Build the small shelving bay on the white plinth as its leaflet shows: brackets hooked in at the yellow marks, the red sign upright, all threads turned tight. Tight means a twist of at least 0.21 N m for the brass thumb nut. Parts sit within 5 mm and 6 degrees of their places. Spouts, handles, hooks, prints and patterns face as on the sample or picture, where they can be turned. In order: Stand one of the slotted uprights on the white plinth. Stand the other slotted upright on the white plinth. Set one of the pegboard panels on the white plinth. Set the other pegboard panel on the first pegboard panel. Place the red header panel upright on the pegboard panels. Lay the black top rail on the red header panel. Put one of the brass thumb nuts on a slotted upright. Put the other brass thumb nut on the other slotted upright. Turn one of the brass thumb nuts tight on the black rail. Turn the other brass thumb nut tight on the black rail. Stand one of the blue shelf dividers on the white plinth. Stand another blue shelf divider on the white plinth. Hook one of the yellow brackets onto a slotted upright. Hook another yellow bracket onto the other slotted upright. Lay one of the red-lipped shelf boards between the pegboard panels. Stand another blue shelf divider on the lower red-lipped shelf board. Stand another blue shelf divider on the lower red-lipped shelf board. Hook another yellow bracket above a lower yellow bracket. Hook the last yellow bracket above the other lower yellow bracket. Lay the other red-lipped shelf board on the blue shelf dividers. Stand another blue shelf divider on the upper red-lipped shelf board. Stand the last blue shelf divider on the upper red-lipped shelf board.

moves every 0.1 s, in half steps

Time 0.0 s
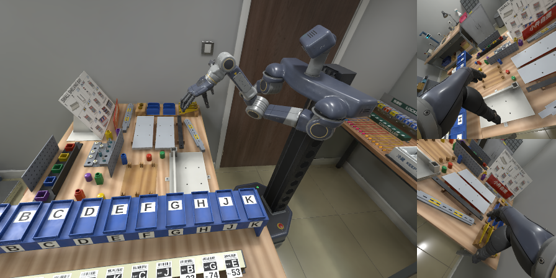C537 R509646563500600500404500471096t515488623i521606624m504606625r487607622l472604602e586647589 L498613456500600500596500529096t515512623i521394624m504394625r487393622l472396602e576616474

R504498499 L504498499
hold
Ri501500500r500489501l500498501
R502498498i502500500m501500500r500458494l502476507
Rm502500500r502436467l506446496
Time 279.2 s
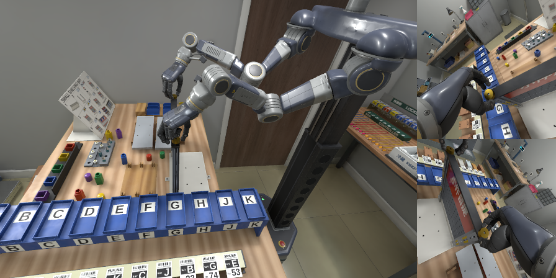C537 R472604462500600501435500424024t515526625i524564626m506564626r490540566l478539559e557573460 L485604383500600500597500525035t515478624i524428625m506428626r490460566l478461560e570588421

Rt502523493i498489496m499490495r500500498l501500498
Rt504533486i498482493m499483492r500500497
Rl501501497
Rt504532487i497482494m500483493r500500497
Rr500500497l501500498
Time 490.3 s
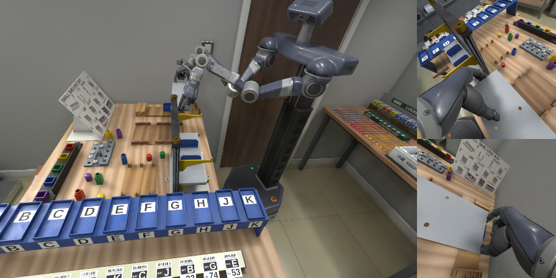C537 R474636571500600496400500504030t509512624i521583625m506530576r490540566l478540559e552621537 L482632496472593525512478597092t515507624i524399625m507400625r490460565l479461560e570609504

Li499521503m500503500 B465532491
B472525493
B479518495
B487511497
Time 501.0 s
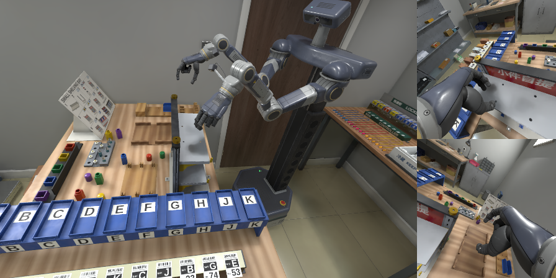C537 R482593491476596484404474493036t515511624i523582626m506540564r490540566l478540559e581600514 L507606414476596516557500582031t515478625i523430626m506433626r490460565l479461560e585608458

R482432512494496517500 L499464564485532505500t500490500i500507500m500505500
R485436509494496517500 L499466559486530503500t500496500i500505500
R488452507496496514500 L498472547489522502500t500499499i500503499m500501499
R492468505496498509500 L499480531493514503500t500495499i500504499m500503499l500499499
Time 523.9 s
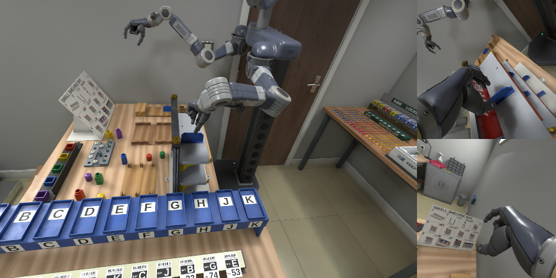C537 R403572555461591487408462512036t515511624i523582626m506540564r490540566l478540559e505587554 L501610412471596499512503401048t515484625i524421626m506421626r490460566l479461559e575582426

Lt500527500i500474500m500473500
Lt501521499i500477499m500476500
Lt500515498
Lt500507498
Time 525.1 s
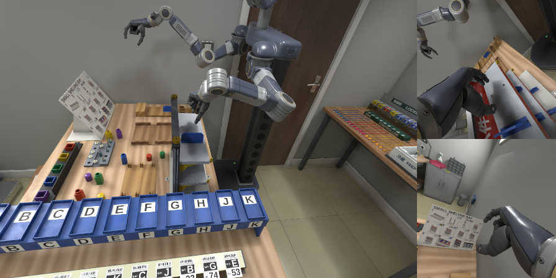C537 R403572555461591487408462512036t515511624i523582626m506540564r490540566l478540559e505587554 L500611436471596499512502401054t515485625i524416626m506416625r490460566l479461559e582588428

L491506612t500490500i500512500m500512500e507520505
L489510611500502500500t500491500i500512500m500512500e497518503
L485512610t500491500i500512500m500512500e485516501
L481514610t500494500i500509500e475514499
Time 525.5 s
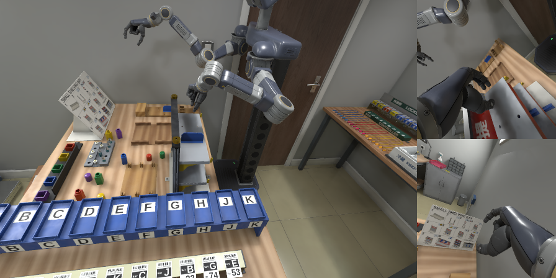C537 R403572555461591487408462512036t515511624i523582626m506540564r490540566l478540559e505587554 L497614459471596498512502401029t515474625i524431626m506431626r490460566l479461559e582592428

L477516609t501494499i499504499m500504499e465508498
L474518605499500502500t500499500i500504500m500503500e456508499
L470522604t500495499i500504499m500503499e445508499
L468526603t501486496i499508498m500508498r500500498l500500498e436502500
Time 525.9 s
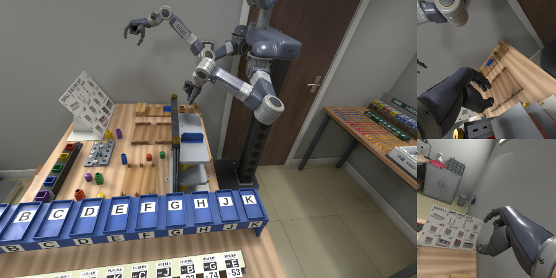C537 R403572555461591487408462512036t515511624i523582626m506540564r490540566l478540559e505587554 L490619482471596498512501401019t515470624i524436625m506435625r490460566l479461559e573593428

L464530602t500498500i500501500m500501500r500500501l501500500
L461530599t501492498i499504499m500504499r500500499l500500499
L458534597499498502500t499507502i501497501m500498501r500500501l500500501e413500515
L456538595m500499501e414500519
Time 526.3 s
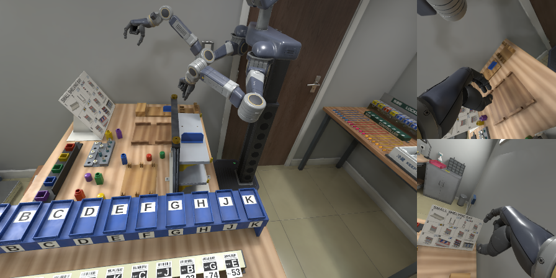C537 R403572555461591487408462512036t515511624i523582626m506540564r490540566l478540559e505587554 L481626503471596497512501401012t515465623i523439624m506438624r490460565l478461559e556593429

L457540593r500500501e413506528
L456542590e411512538
L454546590e413514545
L454548590e417516550
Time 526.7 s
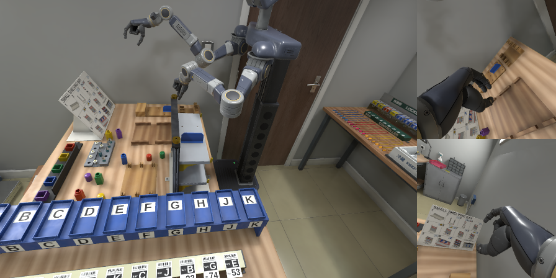C537 R403572555461591487408462512036t515511624i523582626m506540564r490540566l478540559e505587554 L471636523471596497512501401018t515470624i524437625m506437625r490460566l478461559e536595437

L455550588e421516558
L455552586499498502500
L458554585
L460556585
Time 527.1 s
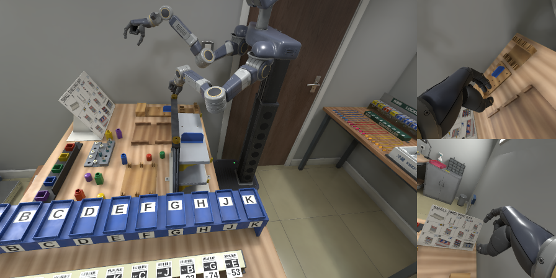C537 R403572555461591487408462512036t515511624i523582626m506540564r490540566l478540559e505587554 L462647542471596497513501401018t515470624i524437625m506437625r490460566l478461559e521599450

L460558585e444520577
L462560586
L466560586499498504500
L468560586
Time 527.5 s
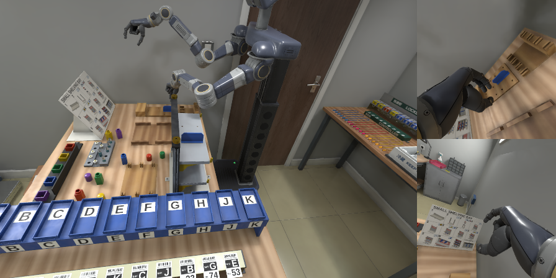C537 R403572555461591487408462512036t515511624i523582626m506540564r490540566l478540559e505587554 L454660561470595497513501401018t515470624i524437625m506437625r490460566l478461559e510604468

L470560587e468518593
L471560585
L475558580
L479554573
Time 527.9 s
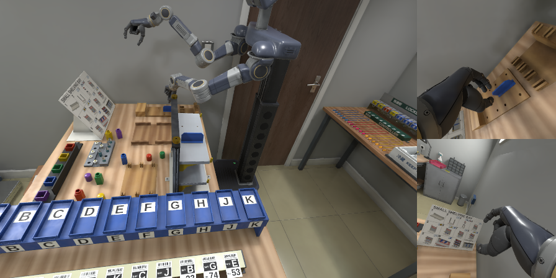C537 R403572555461591487408462512036t515511624i523582626m506540564r490540566l478540559e505587554 L448673580470595496514500401018t515470624i524436625m506437625r490460566l478461559e504608488

L486544550499498502500
L493532525
L497518508
hold
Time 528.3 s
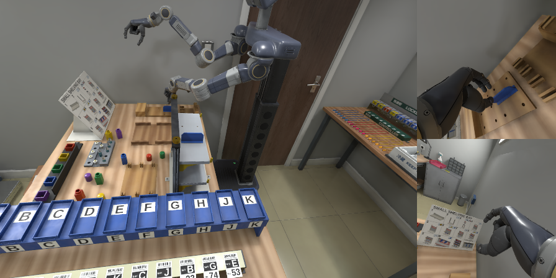C537 R403572555461591487408462512036t515511624i523582626m506540564r490540566l478540559e505587554 L447679585470595496514500401018t515470624i524436625m506437625r490460566l478461559e505611498

hold
hold
hold
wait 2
L503498497
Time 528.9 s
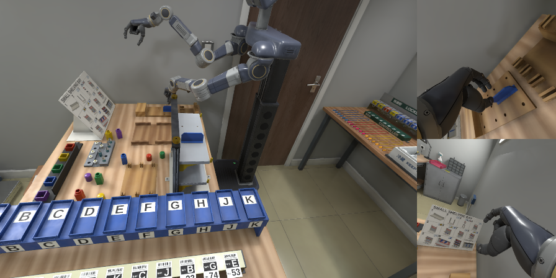C537 R403572555461591487408462512036t515511624i523582626m506540564r490540566l478540559e505587554 L447679585469595496514500401018t515470624i524436625m506437625r490460566l478461559e505611498

L501498496
hold
hold
hold
L505514498
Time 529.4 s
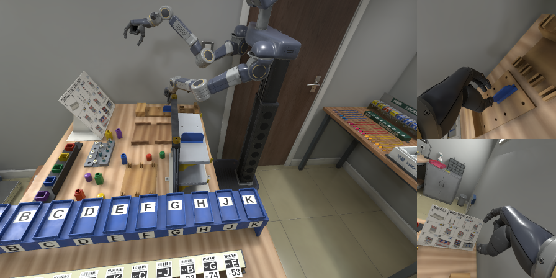C537 R403572555461591487408462512036t515511624i523582626m506540564r490540566l478540559e505587554 L446679585469595496514500401018t515470624i524436625m506437625r490460566l478461559e505611498

L503530497500498500500
L503534497e504510512
L504530500500498500500
L503528499
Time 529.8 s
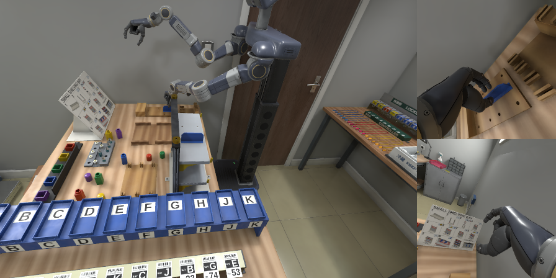C537 R403572555461591487408462512036t515511624i523582626m506540564r490540566l478540559e505587554 L447686584470595495516500401018t515470624i524436625m506437625r490460566l478461559e506613500

L503524499
L504514500499500502500
L504504500
hold
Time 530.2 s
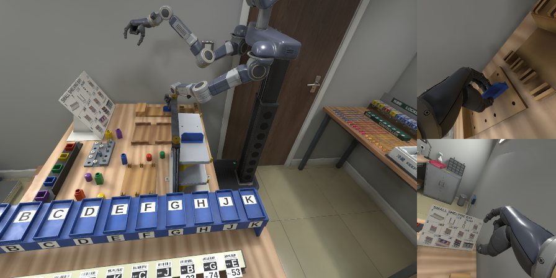C537 R403572555461591487408462512036t515511624i523582626m506540564r490540566l478540559e505587554 L447690584469595495516500401018t515470624i524436625m506437625r490460566l478461559e507615501

hold
Lt500495500i500504500m500505500
hold
Li500504500m500505500
Lt500496500i500504500m500505500
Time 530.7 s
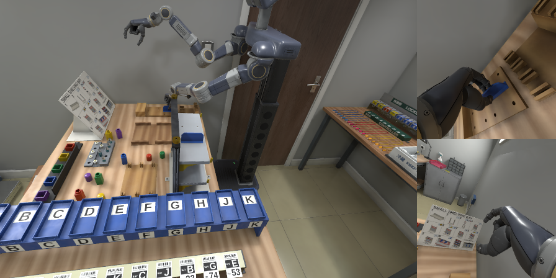C537 R403572555461591487408462512036t515511624i523582626m506540564r490540566l478540559e505587554 L447690584469595495516500401009t515465624i524440625m506441625r490460566l478461559e507615501

Lt500496500i500504500m500505500
Li500504500m500505500
Lt500496500i500504500m500505500
Lt500501500i500504500m500501499
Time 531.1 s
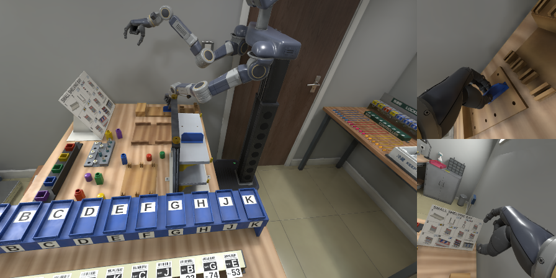C537 R403572555461591487408462512036t515511624i523582626m506540564r490540566l478540559e505587554 L447690584469595495516500401002t515463625i524445625m506446626r490460566l478461559e507615501

Li500505500m500500499
Lt501493498i499502499m500504498
Lt502481493i498505497m499510496r500499498l501500498
Lt503472488i497509495m499513494r500500497
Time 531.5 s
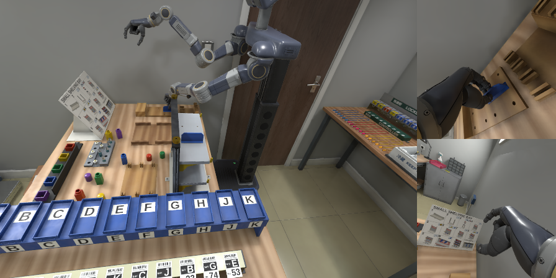C537 R403572555461591487408462512036t515511624i523582626m506540564r490540566l478540559e505587554 L447690584469595495516500401000t515462624i524446625m507447625r490460566l479461559e507615501

Lt503471487i497512495m498514493l501500497
Lt503473488i497512495r500500497
Lm496514492r500500497l501500498
Lr500500497l500500498
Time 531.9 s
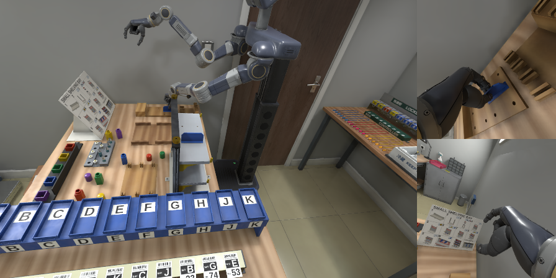C537 R403572555461591487408462512036t515511624i523582626m506540564r490540566l478540559e505587554 L447690584469595495516500401000t515460624i523447625m508448625r490460562l479461556e507615501

Lm497515492r500500497l500500498
hold
Lr500499497l500499498
Lm501514492l502501502
hold
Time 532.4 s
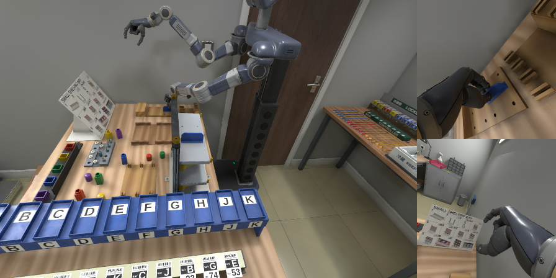C537 R403572555461591487408462512036t515511624i523582626m506540564r490540566l478540559e505587554 L447690584469595495516500401000t514460624i522447625m504448625r490459558l479460553e507615501

hold
Ll501502502
Ll501502502
Ll501502502
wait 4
L503484499
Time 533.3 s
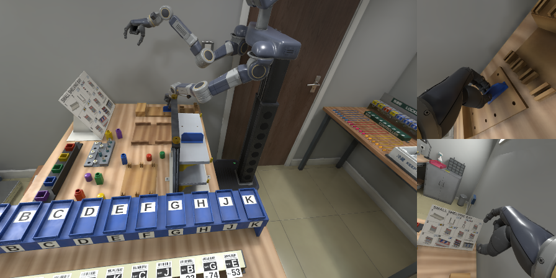C537 R403572555461591487408462512036t515511624i523582626m506540564r490540566l478540559e505587554 L447690584469595495516500401000t514460624i522447625m505448625r490459558l480464558e507615501

L503468497
L506452485
L512438468
L516430444498500499500e495472426
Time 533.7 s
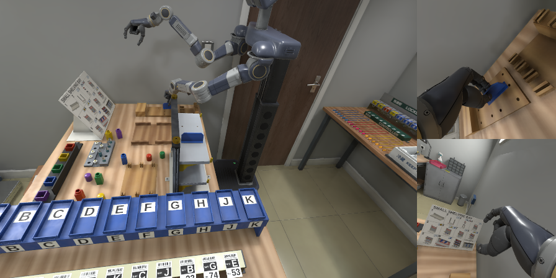C537 R403572555461591487408462512036t515511624i523582626m506540564r490540566l478540559e505587554 L447680581469595495516500401000t515460624i522447625m505448625r490459558l480464558e505612493

L521432425e503470412
L522432417e512474409
L525432415498502499500e520476411
L529432417e524474417
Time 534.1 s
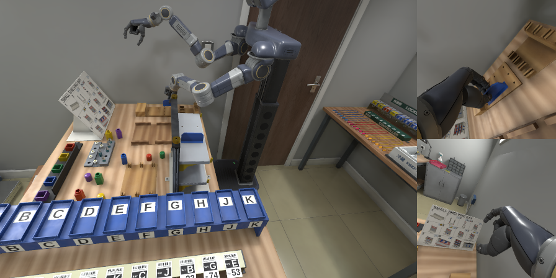C537 R403572555461591487408462512036t515511624i523582626m506540564r490540566l478540559e505587554 L452665563469595494515499401000t515460624i522447625m505448625r490459558l480464558e508606473

L530432419e529472421
L530432419499500497500
L532432420
L534432421498502499500
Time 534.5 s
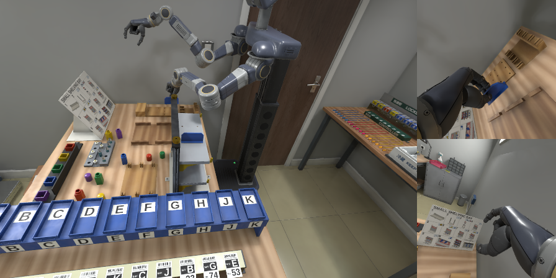C537 R403572555461591487408462512036t515511624i523582626m506540564r490540566l478540559e505587554 L458651545469595494515499401000t515460624i522447625m505448625r490459558l480464558e516600456

L536432420e544468438
L540434421496502499500e547466441
L542434422e555470444
L544436422e559472449
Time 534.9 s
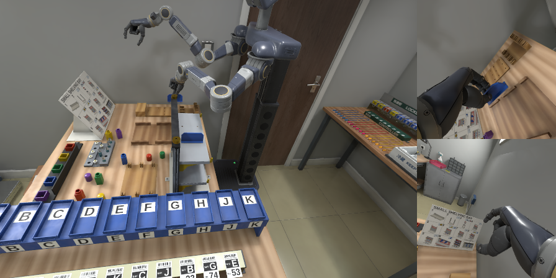C537 R403572555461591487408462512036t515511624i523582626m506540564r490540566l478540559e505587554 L466637527469595493514497401000t515460624i522447625m505448625r490459558l480464558e527594442

L544438422e564474453
L547440424
L550440423498502499500
L553444421
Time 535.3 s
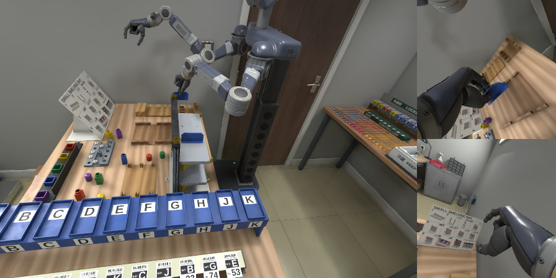C537 R403572554461591487408462512036t515511624i523582626m506540564r490540566l478540559e505587554 L476624510469595492514496401000t515460624i522447625m505448625r490459558l480464558e544589432

L553448419e581482472
L552452417498500499500
L551456414
L550462412498502499500
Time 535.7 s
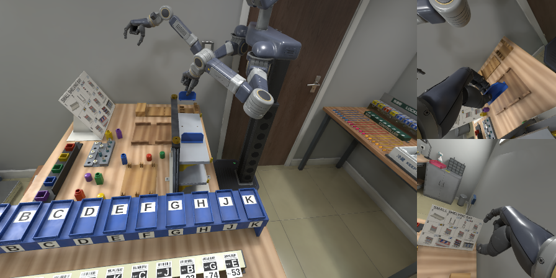C537 R403572555461591487408462512036t515511624i523582626m506540564r490540566l478540559e505587554 L488614491469595491514495401000t515460624i522447625m505448625r490459558l480464558e563588427

L547468408e573502497
L540476404e570502500
L533482399e556504504
L524486396e541504504
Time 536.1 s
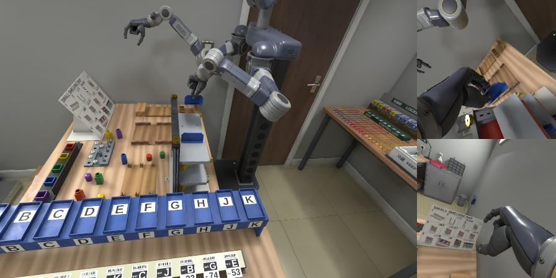C537 R403572555461591487408462512036t515511624i523582626m506540564r490540566l478540559e505587554 L497609470469595491513494401000t515460624i522447625m505448625r490459558l480464558e579589427

L515490395e526500503
L506496398e515498501
L501502404497500501500e498496499
L497508428e496496499
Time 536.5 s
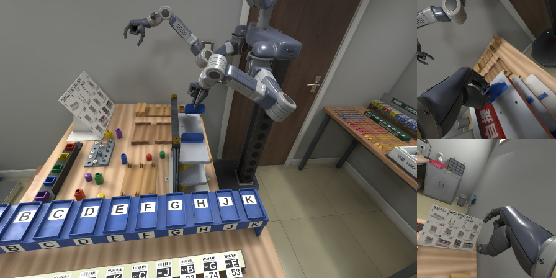C537 R403572554461591487408462512036t515511624i523582626m506540564r490540566l478540559e505587554 L498608447469595491513495401000t515460624i522447625m505448625r490459558l480464558e583589428

L493516455
L489522477
L489524490
L491524497
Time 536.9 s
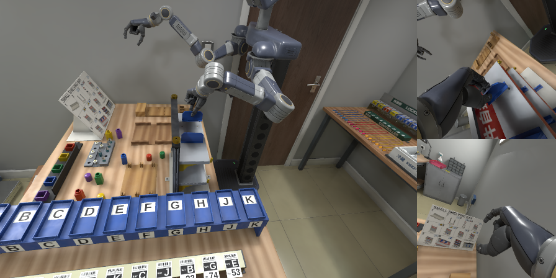C537 R403572555461591487408462512036t515511624i523582626m506540564r490540566l478540559e505587554 L496613440469594490513494401000t515460624i522447625m505448625r490459558l480464558e581591428

L494522500
L497512501
hold
L501498503
hold
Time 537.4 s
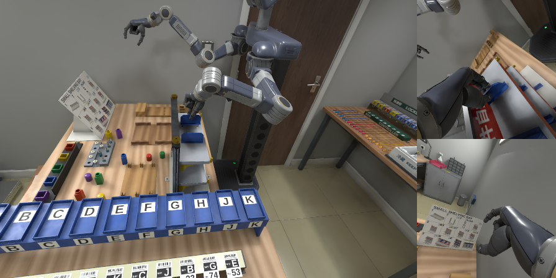C537 R403572555461591487408462512036t515511624i523582626m506540564r490540566l478540559e505587554 L495616439469594490513494401000t515460624i522447625m505448625r490459558l480464558e581592428

hold
hold
hold
L502498505
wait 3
L501500503502502501500
